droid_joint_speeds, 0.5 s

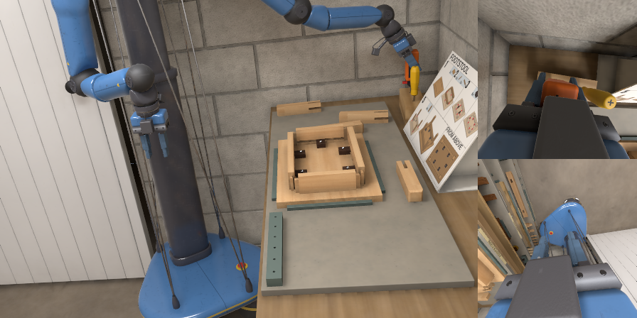R joints -20 -18 124 0 -106 50, 306 -134 167, 0 0 -100, -50 -87 0, 40. L joints 78 39 45 14 -56 -28, 265 860 167, 29 40 -87, 81 -58 0, 46. Torso joints 831. Base. Camera 1602 -407 753, -83 33 -44, 43 89 -13

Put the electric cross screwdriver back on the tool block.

[0.00, 0.00, 0.00, 0.00, 0.00, 0.00, 0.58, 0.00, 0.01, -0.01, 0.00, 0.01, 0.00, 0.61, 0.000, 0.000, 0.000, 0.000]
